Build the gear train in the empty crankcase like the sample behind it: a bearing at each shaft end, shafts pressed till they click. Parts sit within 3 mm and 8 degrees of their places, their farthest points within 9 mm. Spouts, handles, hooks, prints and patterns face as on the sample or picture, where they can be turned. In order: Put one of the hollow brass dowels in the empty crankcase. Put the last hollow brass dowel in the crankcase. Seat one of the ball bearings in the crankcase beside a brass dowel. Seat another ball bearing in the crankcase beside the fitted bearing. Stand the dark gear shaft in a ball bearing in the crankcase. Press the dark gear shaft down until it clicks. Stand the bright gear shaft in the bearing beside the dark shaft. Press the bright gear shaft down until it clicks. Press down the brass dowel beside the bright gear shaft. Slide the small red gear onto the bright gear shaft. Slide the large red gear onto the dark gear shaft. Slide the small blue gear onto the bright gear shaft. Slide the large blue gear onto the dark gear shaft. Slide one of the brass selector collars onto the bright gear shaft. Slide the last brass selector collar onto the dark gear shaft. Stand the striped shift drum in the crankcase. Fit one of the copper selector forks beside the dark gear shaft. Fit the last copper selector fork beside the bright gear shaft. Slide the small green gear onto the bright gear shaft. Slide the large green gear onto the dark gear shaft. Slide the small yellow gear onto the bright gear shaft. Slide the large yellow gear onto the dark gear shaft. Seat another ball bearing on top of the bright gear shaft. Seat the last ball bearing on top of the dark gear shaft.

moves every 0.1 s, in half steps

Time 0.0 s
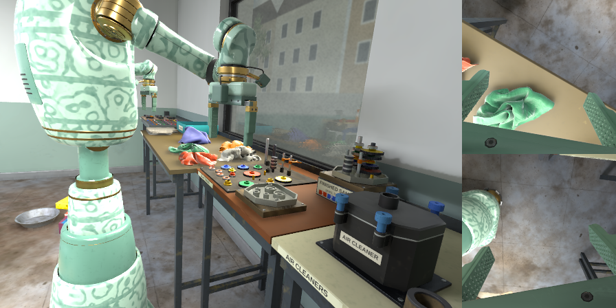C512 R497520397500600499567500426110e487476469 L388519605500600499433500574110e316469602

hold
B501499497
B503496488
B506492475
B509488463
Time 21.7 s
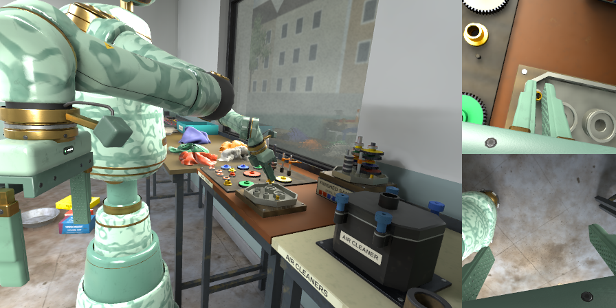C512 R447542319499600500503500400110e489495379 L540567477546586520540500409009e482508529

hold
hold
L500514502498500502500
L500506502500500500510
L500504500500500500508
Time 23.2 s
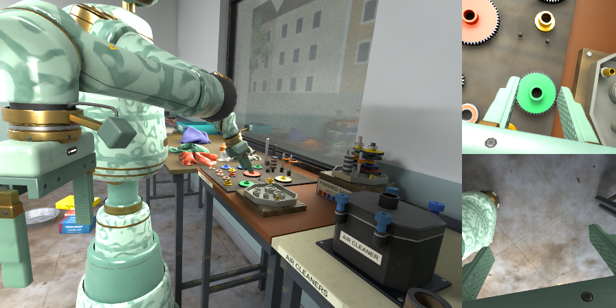C512 R448542319499600500503500400110e489495378 L517565496546587520540500409045e473510555

L416514565
L424524557
L438534548
L464538528
L488532510
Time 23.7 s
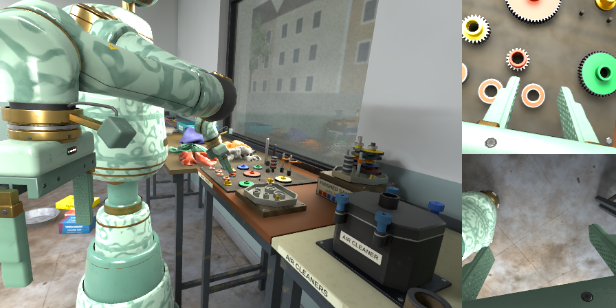C512 R448542319499600500503500400110e489495378 L500571509545587520540500409045e461512568

L498520502
hold
hold
hold
L498504500
L498510500
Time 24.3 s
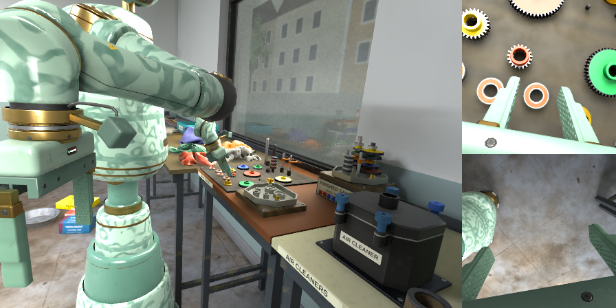C512 R448542319499600500503500400110e489495378 L499574509545587520541501409045e461513568

L498514500
L498516500
L498512500
L500506500
hold
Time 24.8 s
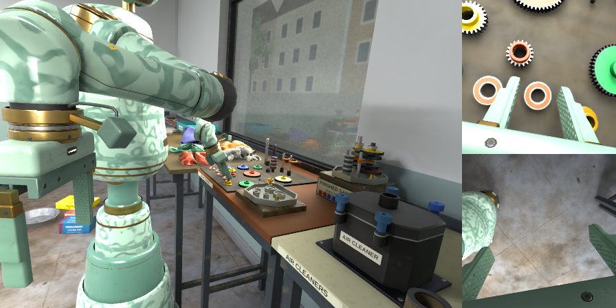C512 R448542319499600500503500400110e489495378 L499578509545587521541501409045e460514567

hold
L498500500500500500460
L498500500500500500460
L500500500500500500461
hold
L500498500
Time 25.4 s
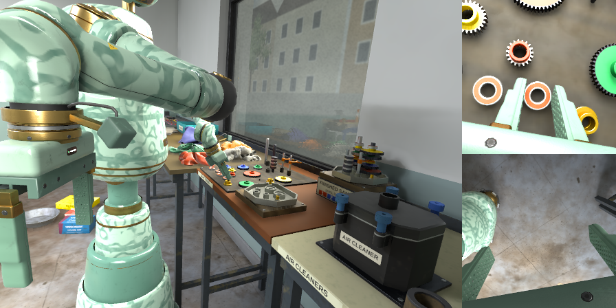C512 R448542319499600500503500400110e489495378 L499578509545587521541501409030e460514567

L500486500
L504474496
L520466478
L538462458
L554468442
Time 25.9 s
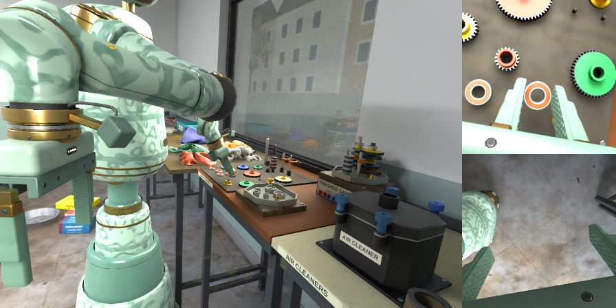C512 R447542319499600500503500400110e489495378 L502572506545587520540501409030e464513564

L564474432
L566476428
L566478428
L566480428
L568478428
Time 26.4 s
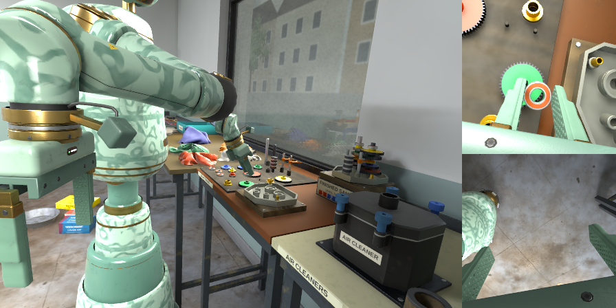C512 R448542319499600500503500400110e489495378 L521565486544587521541501409030e476512544

L568478428
L566484428
L558498436
L548512448498500498500
L528524470
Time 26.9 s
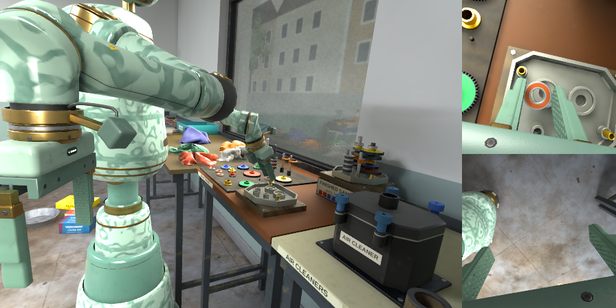C512 R448542319499600500503500400110e489495379 L538564468544587521541501409030e483507522

L510526492
L500518502
hold
hold
hold
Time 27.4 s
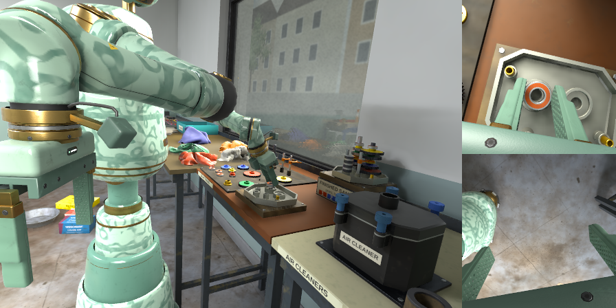C512 R448542319499600500503500400110e489495378 L539567467545587520541500409030e482508520

L498504502
L498508502
L500510500
L500510500
L498508500
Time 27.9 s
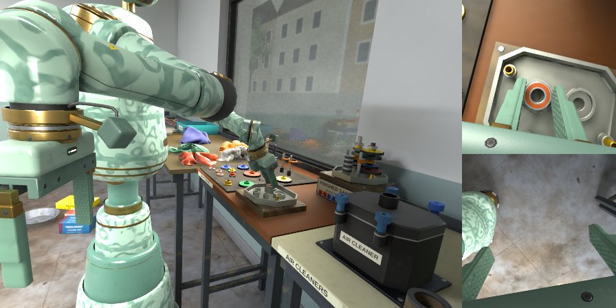C512 R448542319499600500503500400110e489495378 L539569467545587520541500409030e482509519

L498506500
hold
hold
L500504502
L500500502500500500510
L500500502500500500507
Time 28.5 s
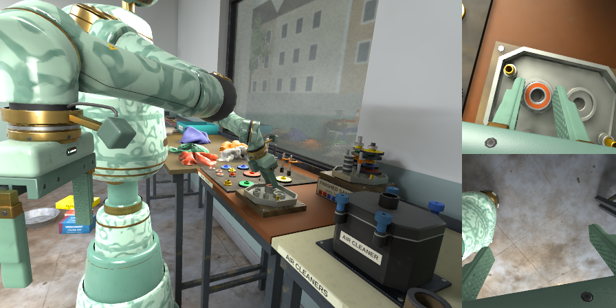C512 R448542319499600500503500400110e489495378 L539570467545587521541501409040e482509519

L500498500
L500490500
L500482500500502502500
L500484502
L500492502500500500500
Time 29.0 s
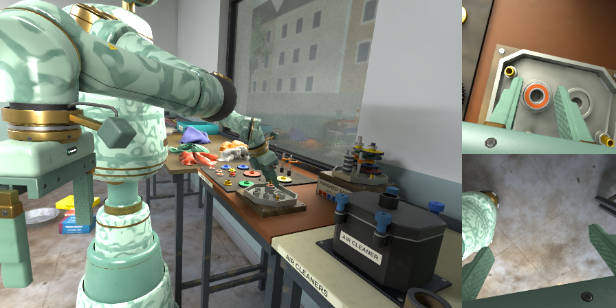C512 R448542319499600500503500400110e489495378 L539567467544587520540501408037e482508520

L500498500
hold
hold
L500500500500500500481
hold
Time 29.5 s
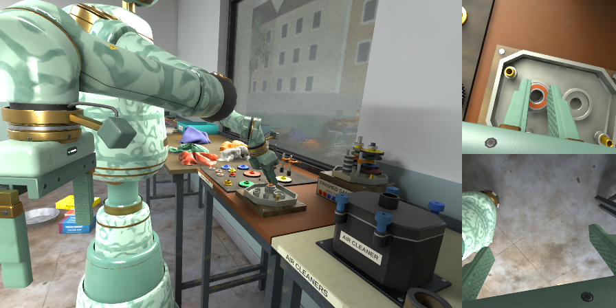C512 R448542319499600500503500400110e489495378 L539567467545587520540501408018e482508520

hold
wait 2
L498508500
L498518502
L500522502
L500524500
